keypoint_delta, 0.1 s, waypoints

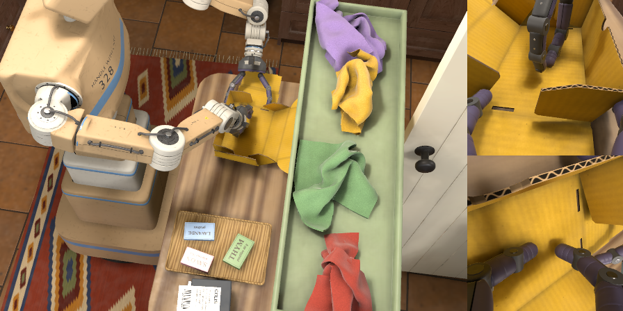R 58 1622 1012, 29 83 47, 44 -55 71, 17, tips 0 -16 145, 0 18 146. L 68 1610 1082, -9 47 -88, -100 0 10, 123, tips 0 74 146, 0 -65 147. Base. Camera 1646, 1 88 48, 100 -1 0

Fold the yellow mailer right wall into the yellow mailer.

R499511498486517478512486520t500471505i500500500 L502500499503499501494501501t500499500i500500500 B500500500
